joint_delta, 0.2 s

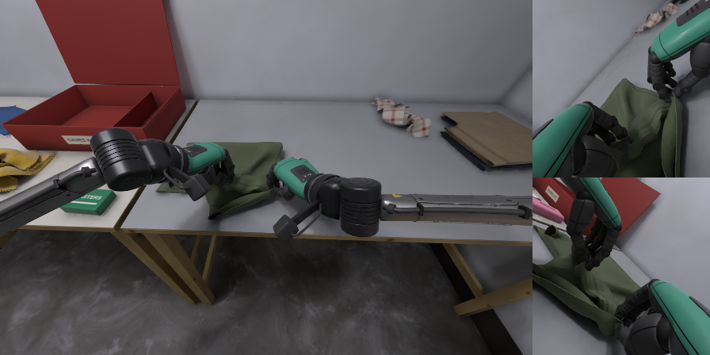R joints 106 52 -105 130 16 -48 81, 534 -25 29, 36 21 -91, 79 45 42, 0, tips 15 47 120, 22 60 126, 5 58 126, -13 51 122, -28 53 109. L joints 68 57 -53 127 47 -60 36, 544 99 50, 20 -12 -97, -84 49 -23, 0, tips 14 -50 120, 23 -59 126, 2 -59 126, -13 -52 122, -28 -53 110. Torso joints 113. Base. Head 0 27. Camera 227 0 381, 71 0 -71, 0 -100 0

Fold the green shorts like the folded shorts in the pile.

Rt506530481i498474488m500485492r500500500l500500500 L488512496503508516485500t507471481i496525488m502513494r500500500l500500500
